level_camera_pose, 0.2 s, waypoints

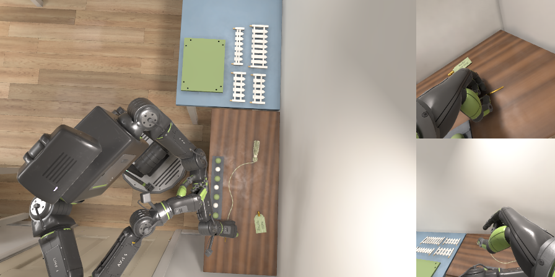R -28 834 -47, 34 62 70, 94 -27 -22, 12, tips 15 28 124, 15 65 125, 6 44 75, -10 40 66, -22 39 59. L 98 1267 -331, -2 98 -20, -99 1 13, 4, tips 18 -33 106, 18 -61 108, 6 -43 74, -10 -40 66, -21 -39 60. Base. Camera 1263, 0 99 11, 100 0 0
R493708238534562570594473478012t500500500i500500500m500500500r500500500l500500500 L524817167498598480401501513004t500500500i500500500m500500500r500500500l500500500 B500500500

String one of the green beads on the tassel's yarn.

R493708238534563570594474478012i499500500l500500501 L525817167498598480401501513003t500498501i500502500
